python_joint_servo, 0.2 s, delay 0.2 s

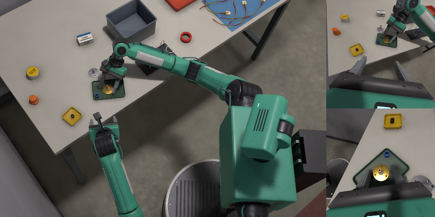R joints 24 39 0 87 75 -93 118, 620 -411 23, 26 59 -77, 92 -39 1, 57. L joints 57 3 -51 90 -119 73 -12, 607 -182 170, 16 -72 -67, -98 -22 0, 80. Torso joints 634. Camera 450 397 1596, -5 -42 -91, -100 -4 8
right.servo_j([0.411, 0.687, 0.002, 1.510, 1.310, -1.624, 2.067])
right.gripper.move(0.057)
left.servo_j([0.997, 0.057, -0.893, 1.572, -2.073, 1.278, -0.215])
left.gripper.move(0.080)
torso.move(0.634)

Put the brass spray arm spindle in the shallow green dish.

right.servo_j([0.475, 0.761, 0.052, 1.558, 1.388, -1.737, 2.141])
right.gripper.move(0.080)
